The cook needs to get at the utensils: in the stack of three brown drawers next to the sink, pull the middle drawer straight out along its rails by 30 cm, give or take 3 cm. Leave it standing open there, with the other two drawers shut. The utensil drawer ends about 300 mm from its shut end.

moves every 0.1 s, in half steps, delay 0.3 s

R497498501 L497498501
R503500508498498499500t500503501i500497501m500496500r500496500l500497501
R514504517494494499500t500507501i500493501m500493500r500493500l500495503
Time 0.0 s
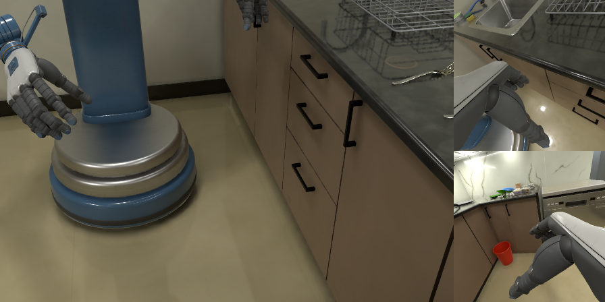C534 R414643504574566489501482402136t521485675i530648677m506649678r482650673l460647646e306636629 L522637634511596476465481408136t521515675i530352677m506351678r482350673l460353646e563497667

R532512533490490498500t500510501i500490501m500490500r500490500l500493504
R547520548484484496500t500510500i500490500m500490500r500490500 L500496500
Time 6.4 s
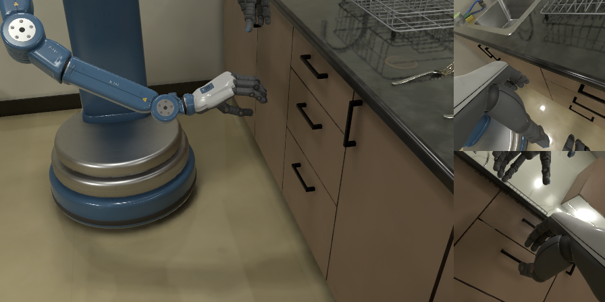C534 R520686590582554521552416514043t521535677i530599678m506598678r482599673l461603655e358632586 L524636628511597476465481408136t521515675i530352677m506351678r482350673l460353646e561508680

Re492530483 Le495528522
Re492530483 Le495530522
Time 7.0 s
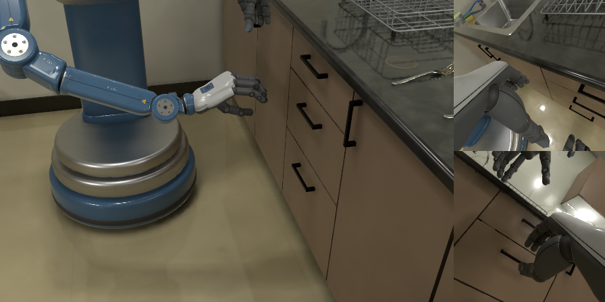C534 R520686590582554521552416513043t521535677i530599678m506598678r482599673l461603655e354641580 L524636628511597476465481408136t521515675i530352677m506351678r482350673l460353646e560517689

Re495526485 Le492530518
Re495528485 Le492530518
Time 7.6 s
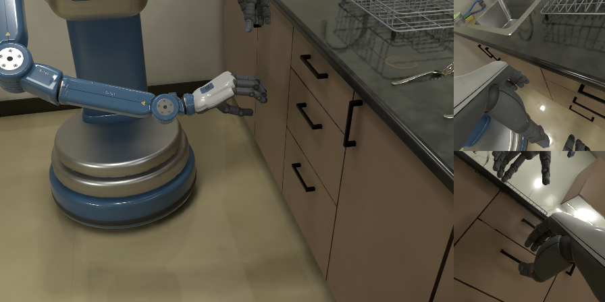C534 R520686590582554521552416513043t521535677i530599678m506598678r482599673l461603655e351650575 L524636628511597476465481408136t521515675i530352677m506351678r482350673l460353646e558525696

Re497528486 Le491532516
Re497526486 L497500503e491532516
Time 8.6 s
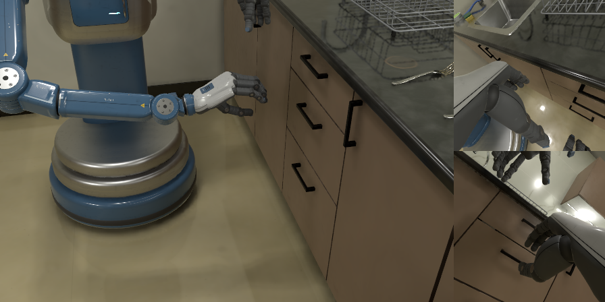C534 R520686590582553521552415514043t521535677i530599678m506598678r482599673l461603655e348661568 L524636628511596476464481408136t521515675i530352677m506351678r482350673l460353646e553539706

R499500502e503506497 Le498510499
Re503506497
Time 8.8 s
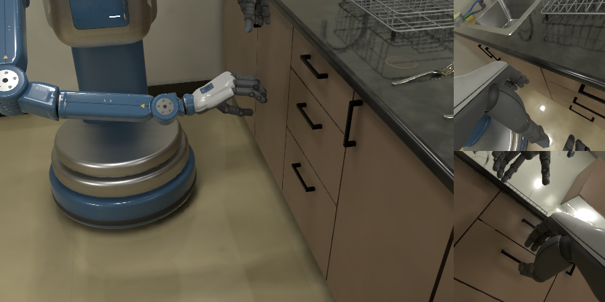C534 R520686590582553521552415513043t521535677i530599678m506598678r482599673l461603655e348663567 L524636628511596476465481408136t521515675i530352677m506351678r482350673l460353646e553541707

hold
hold
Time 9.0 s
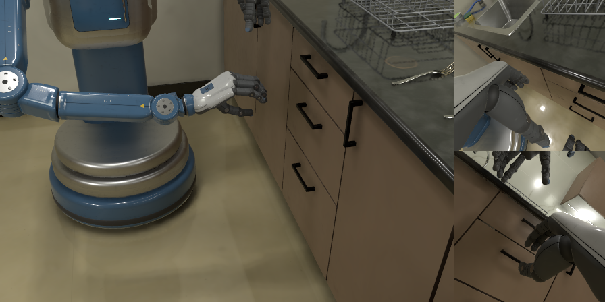C534 R520686590582553521552415513043t521535677i530599678m506598678r482599673l461603655e348663567 L524636628511596476465481408136t521515675i530352677m506351678r482350673l460353646e552542707

hold
hold
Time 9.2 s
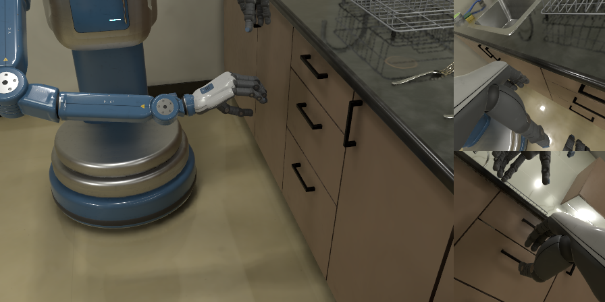C534 R520686590582553521552415513043t521535677i530599678m506598678r482599673l461603655e348664567 L524636628511596476465481408136t521515675i530352677m506351678r482350673l460353646e552543707

R507500503
R517500505
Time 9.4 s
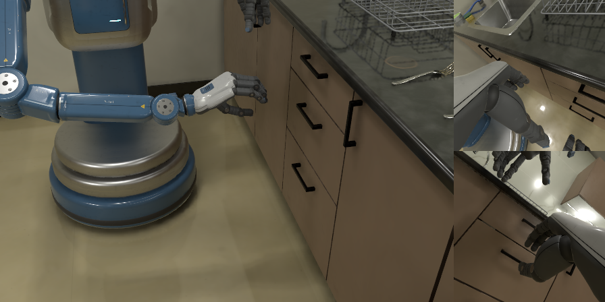C534 R520686590582553521552415514043t521535677i530599678m506598678r482599673l461603655e348664566 L524636628511596476465481408136t521515675i530352677m506351678r482350673l460353646e552543708

R529502508
R535504509
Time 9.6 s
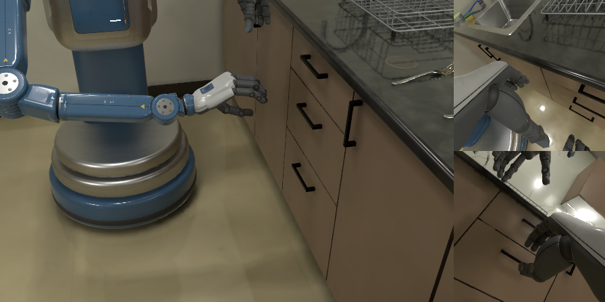C534 R520686590582553521552415513043t521535677i530599678m506598678r482599673l461603655e348664567 L524636628511596476465482408136t521515675i530352677m506351678r482350673l460353646e552543708

R544508510
R554508512
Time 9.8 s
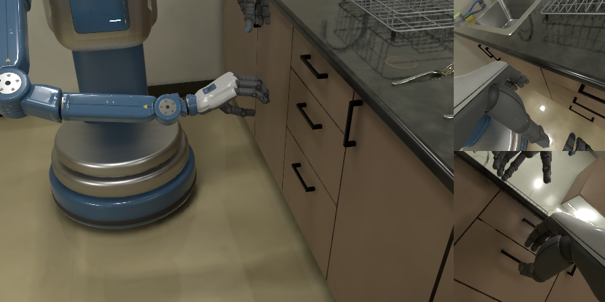C534 R522686591582553521552415513043t521535677i530599678m506598678r482599673l461603655e349664567 L524636628511596476465482408136t521515675i530352677m506351678r482350673l460353646e552543708

R564510514
R570512515
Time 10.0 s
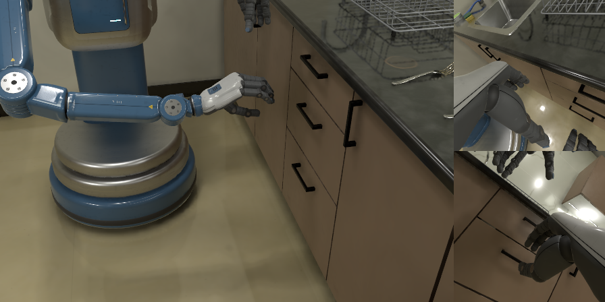C534 R526687592582553522552415513043t521535677i530599678m506598678r482599673l461603655e353664568 L524636628511596476465482408136t521515675i530352677m506351678r482350673l460353646e552543707

R577514518
R580516517
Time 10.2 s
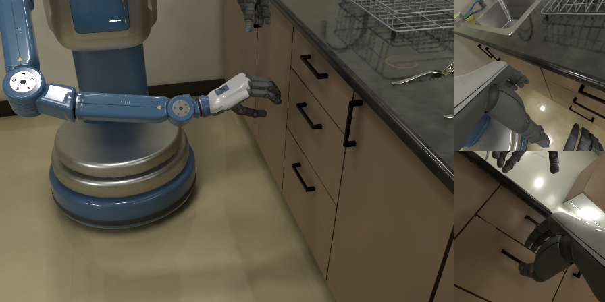C534 R532688593582553522551415513043t521535677i530599678m506598678r482600673l461603655e359665570 L524636628511596476465482408136t521515675i530352677m506351678r482350673l460353646e552543707

R575520517
R566526513
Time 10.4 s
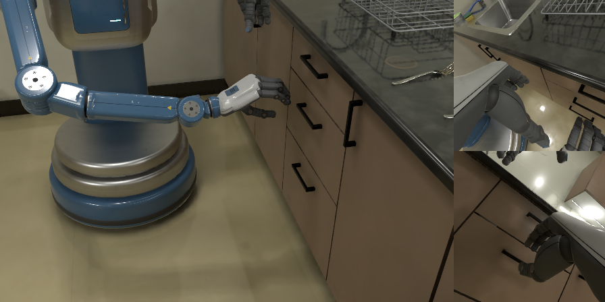C534 R540690594582553522552415513043t521535677i530599678m506598678r482599673l461603655e366664572 L524636628511596476465482408136t521515675i530352677m506351678r482350673l460353646e552543707

R550534510
R532540507
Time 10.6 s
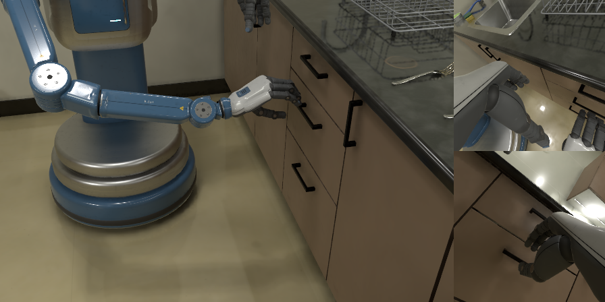C534 R548692596582553522551415513043t521535677i530599678m506598678r482600673l461603655e375664576 L524636628511596476465482408136t521515675i530352677m506351678r482350673l460353646e552543707

R514542504
R504536502500502500500 L497498501
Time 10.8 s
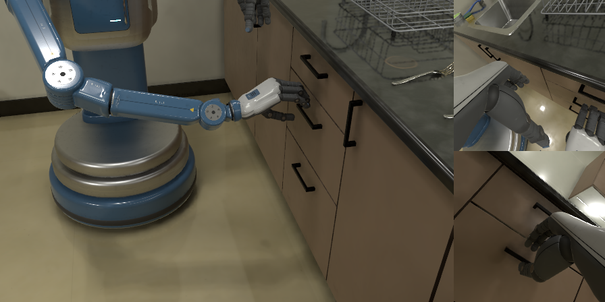C534 R555695597582553522551415514043t521535677i530599678m506598678r482600673l461603655e383664580 L524636628511596476465482408136t521515675i530352677m506351678r482350673l460353646e552543707

R497526501
R497520503
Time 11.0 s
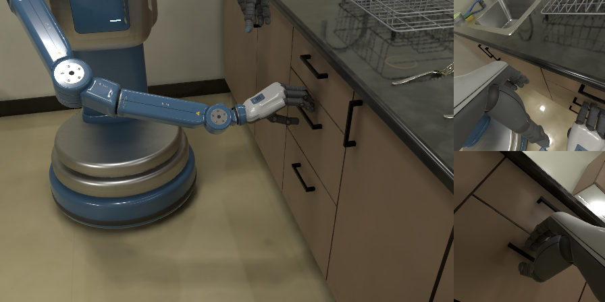C534 R558700598582553522552415514043t521535677i530599678m506598678r482599673l461603655e387665584 L524636628511596476465482408136t521515675i530352677m506351678r482350673l460353646e552543707

hold
hold
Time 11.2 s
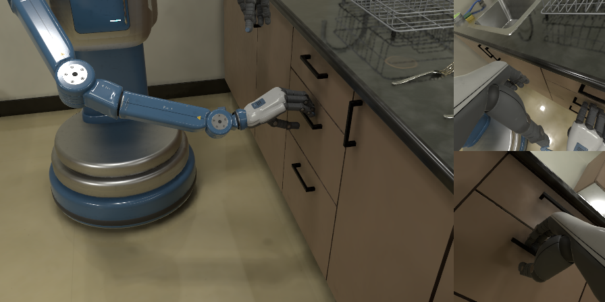C534 R558703598582553522551415513043t521535677i530599678m506598678r482599673l461603655e389666586 L524636628511596476465482408136t521515675i530352677m506351678r482350673l460353646e552543707

R498498499i500498500
hold
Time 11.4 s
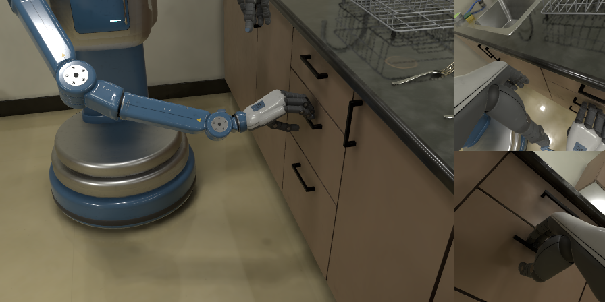C534 R558705598582553522551415513043t521535677i530600678m506598678r482600673l461603655e389668587 L524636628511596476465482408136t521515675i530352677m506351678r482350673l460353646e552543707

Ri500497500r500498500
R492498499
R482498497i500497499
R466498494i500496499r500498499
